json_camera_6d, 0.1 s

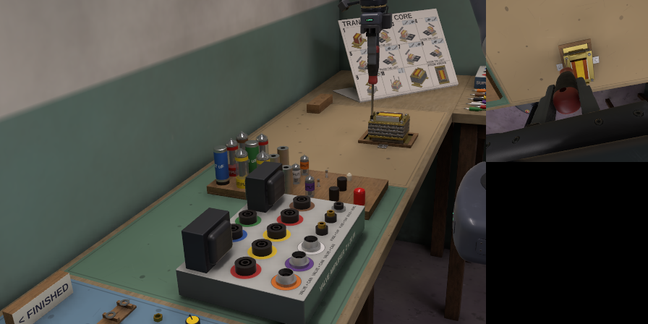R 343 -273 1423, 9 93 37, 37 -37 85, 31. Base. Camera 1329, -7 -93 -37
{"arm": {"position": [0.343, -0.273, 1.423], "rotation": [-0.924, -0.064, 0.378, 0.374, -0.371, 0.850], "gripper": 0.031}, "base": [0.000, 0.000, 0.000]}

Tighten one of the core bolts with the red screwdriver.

{"arm": {"position": [0.344, -0.272, 1.424], "rotation": [-0.609, -0.234, 0.757, 0.789, -0.276, 0.549], "gripper": 0.021}, "base": [0.000, 0.000, 0.000]}
